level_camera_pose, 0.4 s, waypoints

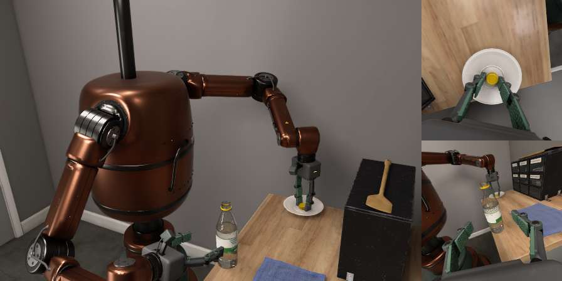R -48 632 826, 61 26 75, 78 0 -63, 104. L 322 742 1199, 0 100 0, -48 0 88, 42. Camera 770, -1 37 93, 100 4 0
R488658457561526575578500437104 L581686550500600500452500588042

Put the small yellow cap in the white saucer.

L581676550500600500452500588043
